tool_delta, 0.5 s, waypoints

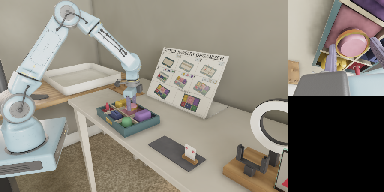R -69 420 961, 0 100 -1, -29 -1 -96, 61. Camera 481, -2 37 93, 100 5 0

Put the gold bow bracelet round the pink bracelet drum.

R500500513500500500490
